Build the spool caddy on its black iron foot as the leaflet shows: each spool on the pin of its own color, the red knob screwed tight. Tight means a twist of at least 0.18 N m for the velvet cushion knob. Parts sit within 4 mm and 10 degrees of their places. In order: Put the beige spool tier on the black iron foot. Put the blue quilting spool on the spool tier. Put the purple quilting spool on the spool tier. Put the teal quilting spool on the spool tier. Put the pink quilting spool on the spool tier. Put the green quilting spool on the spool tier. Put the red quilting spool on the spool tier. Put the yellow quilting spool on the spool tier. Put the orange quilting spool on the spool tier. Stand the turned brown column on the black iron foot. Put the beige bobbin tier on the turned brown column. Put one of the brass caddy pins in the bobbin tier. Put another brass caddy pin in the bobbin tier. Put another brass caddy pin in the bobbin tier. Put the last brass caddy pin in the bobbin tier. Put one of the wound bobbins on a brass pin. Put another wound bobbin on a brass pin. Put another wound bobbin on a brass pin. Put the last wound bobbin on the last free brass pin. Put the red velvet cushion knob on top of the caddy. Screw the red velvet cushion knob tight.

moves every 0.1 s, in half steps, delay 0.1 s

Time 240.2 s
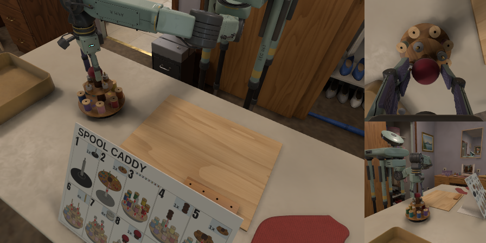C547 R427639426500600500569500427059e516588413

R500500500500394500500e499504498
R500500500500394500500
R500500500500394500500e501494502
R500500500500394500500e499506498
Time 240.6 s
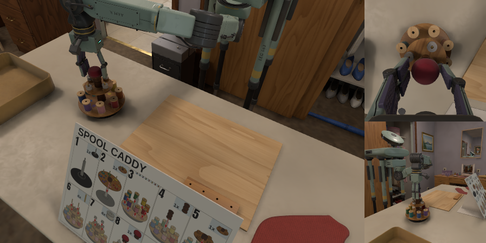C547 R427639426500600500600500498059e516588413

R500500500500396500500
R500500500500394500500
R500498503500402500500
R500500500500436500500e501492502
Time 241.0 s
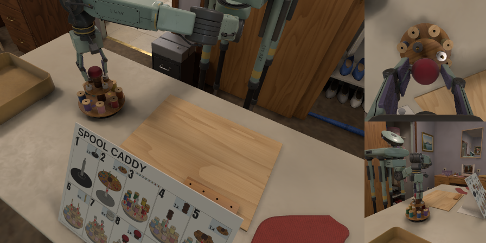C547 R427638427500600500574500567059e517585414

hold
hold
R500500500500500500485
hold
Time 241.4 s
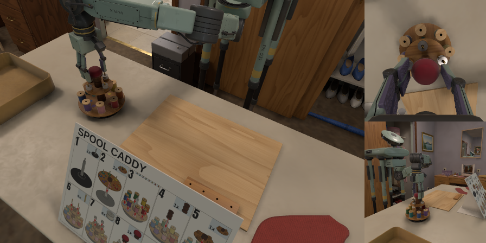C547 R427639426500600500567500575059e517585414

hold
hold
R500500500
hold
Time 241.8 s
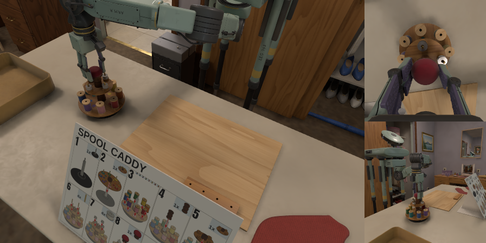C547 R427639426500600500567500575048e517585414

R500500500500508500495
R500500500500544500500
R500500500500584500500
R500500500500604500500
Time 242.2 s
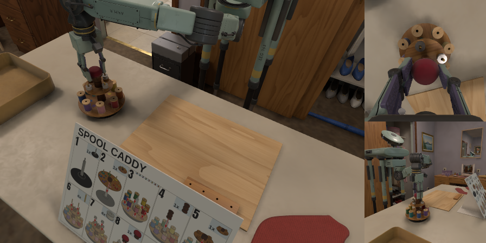C547 R428639426500600500587500550048e516587413

R500500500500606500500
R500500500500606500500
R500500500500606500500
R500500500500606500500
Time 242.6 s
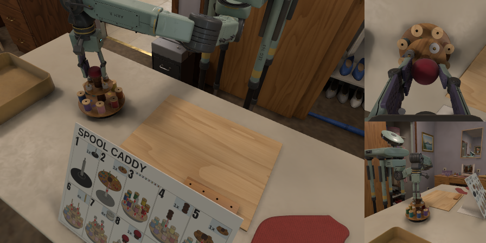C547 R428639426500600499596500473048e516592411

R500500500502606499500
R498500501502608499500
R498500501500608500500
R498500501500608500500
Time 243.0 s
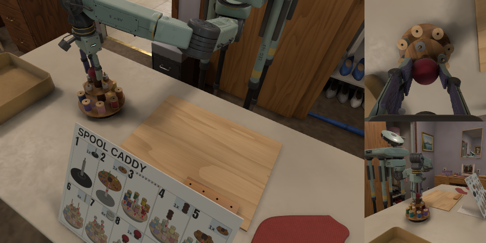C547 R428639426500600500548500412048e515596410

R498500501500606500500
R498500501500606500500
R498500501500606500500e501498502
R498500501500608500500
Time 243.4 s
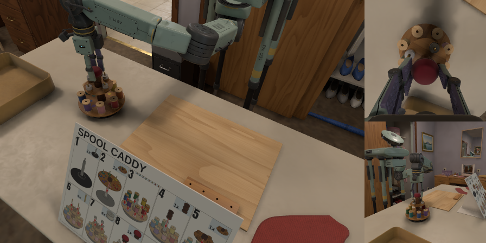C547 R428639426500600500472500404048e514598410

R498500501500608500500
R498500501500608500500
R498500501500608500500e506490501
R498500501500606500500
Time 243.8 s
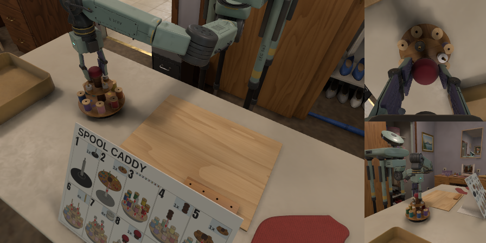C547 R428639426500600500411500454048e514598410

R498500501500604500500
R498500501500606500500
R500500503500606500500e504488502
R500500503500606500500
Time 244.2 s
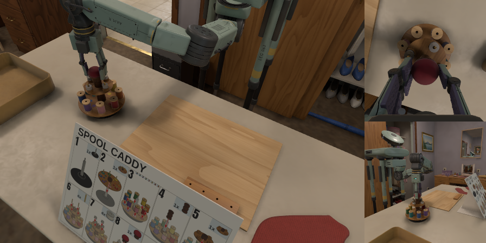C547 R428639426500600500404500530048e514598410

R498500501500606500500
R500500500500606500500
R500500500500606500500
R500500500500606500500
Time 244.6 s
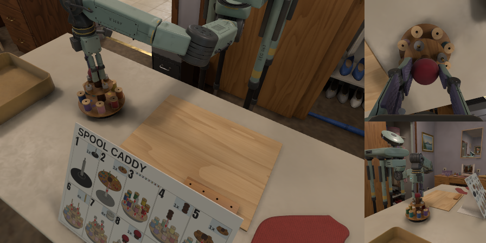C547 R427639426500600500463500593048e513600409

R498500501500598500500
R500500500500564500500
hold
R500500500
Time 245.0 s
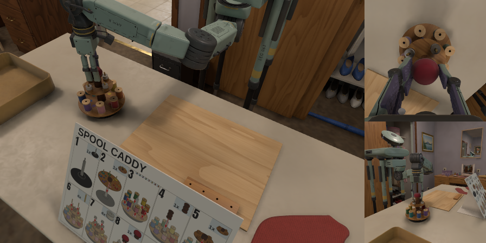C547 R427639426500600500500500600048e513602409

hold
R500500500500500500511
hold
hold
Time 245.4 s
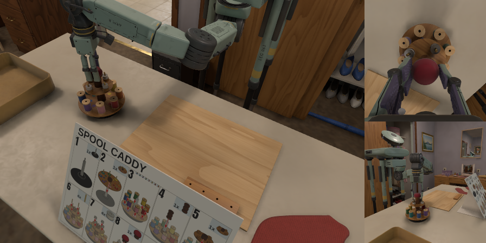C547 R427639426500600500500500600054e513602409

hold
R500500500500492500500
R500500500500456500500
R500500500500418500500
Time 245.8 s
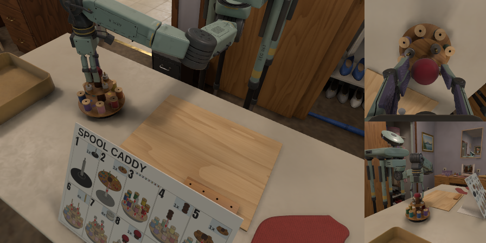C547 R427639426500600500479500598059e513602409

R500500500500398500500
R500500500500392500500
R500500500500394500500
R500500500500394500500
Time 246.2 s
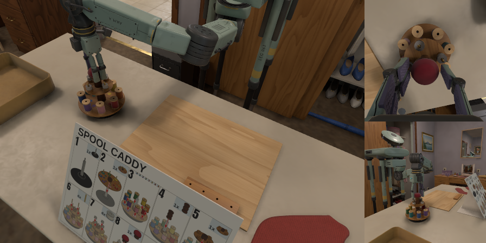C547 R427639426500600499416500554059e514598410

R500500500501392502500
R500498500501394502500
R500498500500394500500
R500500500500396500500
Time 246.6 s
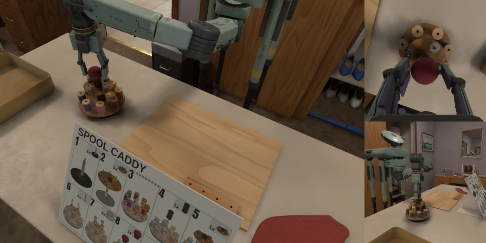C547 R427639426500600500401500487059e515595411

R500500500500394500500
R502500499500394500500
R500500500500394500500e507470510
R500500500501394502500
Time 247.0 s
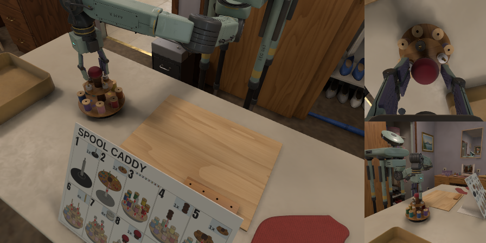C547 R427639427500600500439500421059e516590412

R500498500501392502500e504492502
R500500500500394500500e499506498
R500502500500394500500
R500500500500392500500e500498500
